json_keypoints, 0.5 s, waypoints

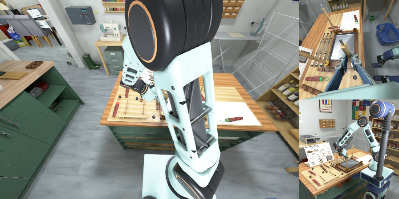R 410 54 224, 18 -69 -70, -97 -25 0, 14. Base. Camera -3 138 717, 65 2 -76, 3 -100 0
{"arm": {"points": [388.0, 136.7, 308.8, 426.5, 58.7, 224.4, 393.2, 49.9, 224.3]}, "base": [0.0, 0.0, 0.000]}

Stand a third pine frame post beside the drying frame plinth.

{"arm": {"points": [388.7, 136.3, 296.7, 419.4, 56.8, 211.6, 400.0, 51.8, 211.7]}, "base": [0.0, -0.2, 0.000]}
